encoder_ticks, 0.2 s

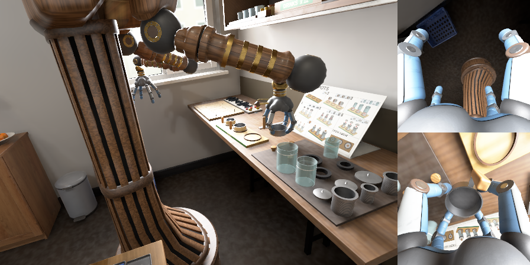R joints 48 70 -100 98 68 -83 46, 668 -216 97, 0 0 -100, 99 13 0, 83, tips 0 -52 178, 52 0 178, 1 51 178, -50 0 178. L joints 8 68 92 121 -69 -100 56, 267 687 209, 0 0 -100, 100 7 0, 195, tips 0 110 179, 110 0 179, 0 -110 179, -110 0 179. Torso joints 392. Base. Camera -200 -908 570, 45 80 -39, 84 -52 -12
2593,2839,906,3164,2823,1104,2570,83,0,-52,178,52,0,178,1,51,178,-50,0,178,2139,2818,3097,3429,1259,914,2689,195,0,110,179,110,0,179,0,-110,179,-110,0,179,392,0,0,2048

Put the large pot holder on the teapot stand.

2573,2844,899,3180,2825,1105,2510,68,0,-39,174,31,0,172,0,30,171,-30,0,171,2139,2818,3097,3429,1259,914,2688,195,0,110,179,110,0,179,0,-110,179,-110,0,179,392,0,0,2048
